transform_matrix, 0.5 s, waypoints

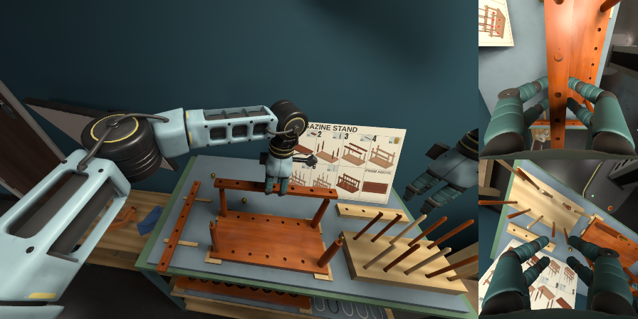R 431 -372 1086, 0 1 -100, -50 87 0, 27, tips 19 -21 131, 19 22 131, -19 21 131, -19 -21 131. L 487 -47 1012, 0 0 -100, -100 0 0, 21, tips 19 18 129, 19 -19 130, -19 -19 130, -19 18 130. Base. Head 7 41. Camera 138 9 1417, 75 10 -66, 13 -99 0
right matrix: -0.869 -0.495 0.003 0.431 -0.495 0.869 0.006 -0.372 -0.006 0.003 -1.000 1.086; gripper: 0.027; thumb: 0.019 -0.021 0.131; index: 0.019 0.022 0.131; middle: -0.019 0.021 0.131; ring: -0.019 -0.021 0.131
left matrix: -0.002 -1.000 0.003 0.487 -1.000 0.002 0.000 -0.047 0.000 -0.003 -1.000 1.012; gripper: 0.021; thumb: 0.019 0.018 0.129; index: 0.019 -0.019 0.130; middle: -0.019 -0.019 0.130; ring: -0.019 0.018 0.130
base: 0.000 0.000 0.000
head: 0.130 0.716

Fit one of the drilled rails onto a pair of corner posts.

right matrix: -0.869 -0.495 0.003 0.431 -0.495 0.869 0.005 -0.373 -0.005 0.003 -1.000 1.086; thumb: 0.019 -0.022 0.131
left matrix: 0.000 -1.000 0.006 0.486 -1.000 0.000 -0.003 -0.048 0.003 -0.006 -1.000 0.999; gripper: 0.007; thumb: 0.019 -0.005 0.118; index: 0.019 0.019 0.106; middle: -0.019 0.019 0.106; ring: -0.019 -0.017 0.110
